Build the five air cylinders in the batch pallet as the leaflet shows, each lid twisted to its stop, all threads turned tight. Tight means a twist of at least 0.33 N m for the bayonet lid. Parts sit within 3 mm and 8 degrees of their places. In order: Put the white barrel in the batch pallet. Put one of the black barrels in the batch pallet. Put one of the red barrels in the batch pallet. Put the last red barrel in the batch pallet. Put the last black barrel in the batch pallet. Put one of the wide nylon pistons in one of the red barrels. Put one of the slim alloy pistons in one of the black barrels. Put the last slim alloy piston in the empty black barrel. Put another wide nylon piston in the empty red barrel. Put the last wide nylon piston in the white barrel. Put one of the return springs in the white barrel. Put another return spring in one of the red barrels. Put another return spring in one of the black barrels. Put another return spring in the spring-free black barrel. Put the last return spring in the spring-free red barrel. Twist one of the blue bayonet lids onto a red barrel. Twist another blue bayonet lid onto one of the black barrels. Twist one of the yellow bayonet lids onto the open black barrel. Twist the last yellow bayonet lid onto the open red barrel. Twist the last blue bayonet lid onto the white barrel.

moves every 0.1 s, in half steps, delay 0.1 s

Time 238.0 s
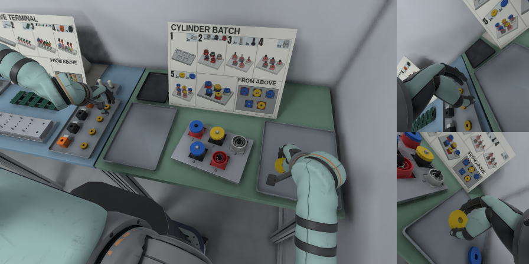C558 R549649311501600500511500599041t512513604i521566605m506567605e535634222 L415636364500600500494500400036t513485604i520436605m506436605e349558356

R419482521500462503500t503529492m499484496e514496525
R418486522500462503500i498485497e514498531
R418488522501462501500t503528492e511500536
R414492523501464501500e507502542
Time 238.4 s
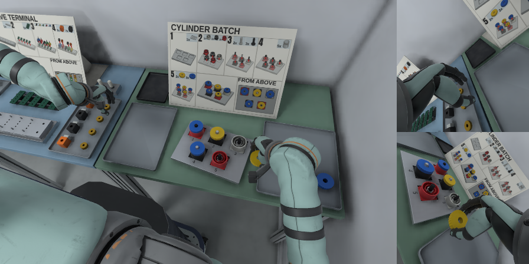C558 R529645317501600500479500598041t512513604i521566605m506567605e538633229 L415636364500600500494500400036t513485604i520436605m506436605e349559356

R411494523500464503500t504530491e504506547
R415498522500466500500t504532490i498483497m499483495e498508549
R424502520500472500500t504533490m499482495e496512547
R441504515500482503500e491512535
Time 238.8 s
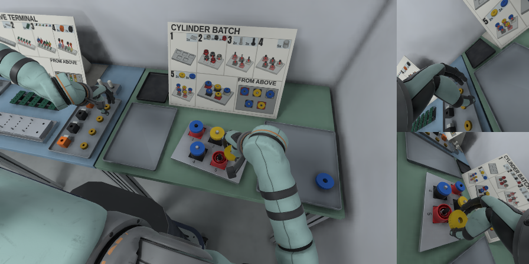C558 R511645322501600500456501590041t513513604i521566605m505567605e539634239 L415636364500600500494500400036t513485604i520436605m506436605e349558356

R461508510500492503500e487514522
R480510504
R493512498
R499506499
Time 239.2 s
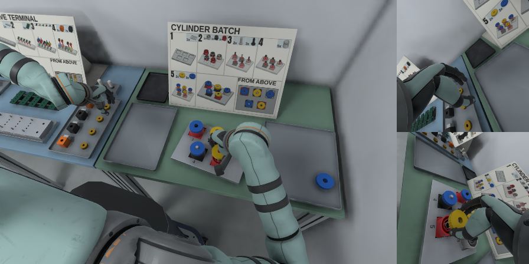C558 R506648323500600500453500588041t513513604i520566605m505567605e536637241 L415636364500600500494500400036t513485604i520436605m506436605e349558356

hold
R499498499t502532490m500483495
hold
hold
hold
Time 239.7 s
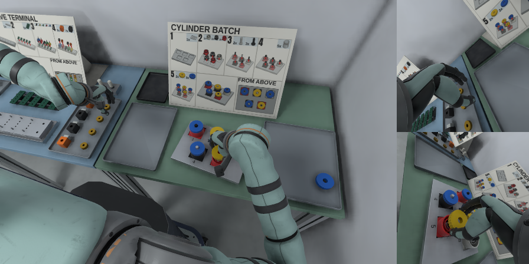C558 R506649323500600500453500588041t513513604i521566605m506567605e536637241 L415636364500600500494500400036t513485604i520436605m506436605e349558355

R499500499
R499502499500498500500
R499504499
R499506499
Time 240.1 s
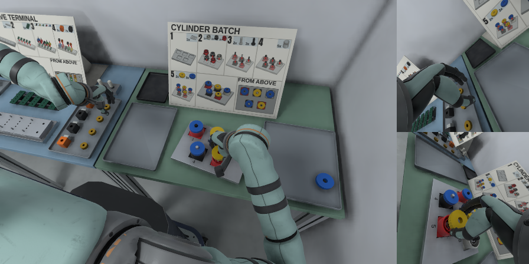C558 R506649323500600500452500588041t513513604i521566605m506567605e535637241 L415636364500600500494500400036t513485604i520436605m506436605e349558356

R499508499
R499508499
R499506499501500499500
R500506497
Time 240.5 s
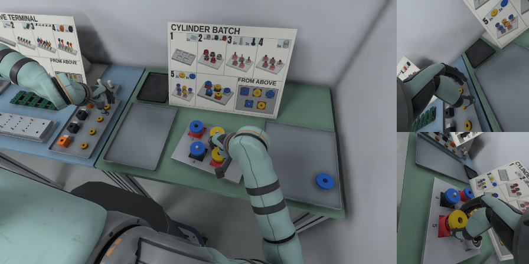C558 R506651323500600500452500588041t513513604i521566605m506567605e534638240 L415636364500600500494500400036t513485604i520436605m506436605e349558356

R499508496
R499508499
R499506499
R499506499
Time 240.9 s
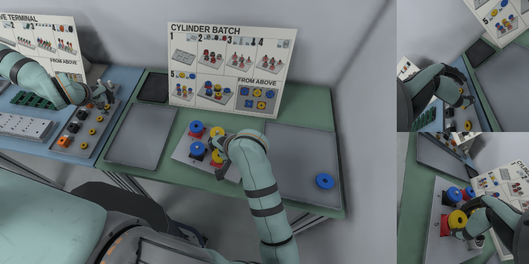C558 R506654323500600500452500588041t513513604i521566605m506567605e533640239 L415636364500600500494500400036t513485604i520436605m506436605e349558356

R499506499
R499506499
hold
hold
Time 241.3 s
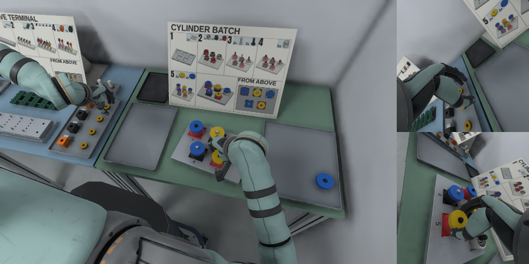C558 R506656323500600500452500588041t513513604i521566605m506567605e532640238 L415636364500600500494500400036t513485604i520436605m506436605e349558356

R499500499500538500500e475520493
R499500499500576500500e451536490
R497500497500592500500e436542500
R497500497500596500500
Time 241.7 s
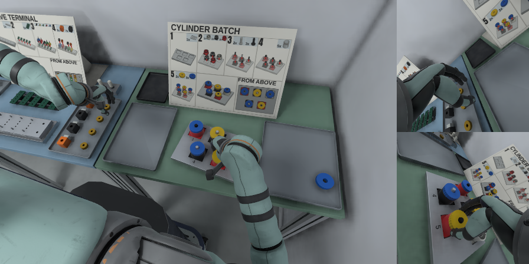C558 R506656323500600500487500599041t512513604i521566605m506567605e523646238 L415636364500600500494500400036t513485604i520436605m506436605e349558356

R499500499500586500500
R499500499500570500500e418536528
R500498497500554497500t508531491i497484497
R502498496499542499500t511530492
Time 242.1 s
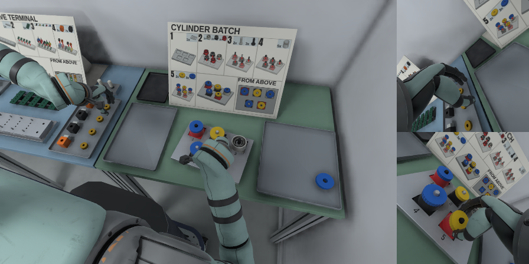C558 R505656324499600500544500590040t506514604i522565605m507568605e507654243 L415637364500600500494500400036t513485604i520436605m506436605e349558356

R502498496500534500500
R502498496500526500500t513529492i496485497m498482495
R502498496499516499500t515528492i496486497
Rt517528493m497483496
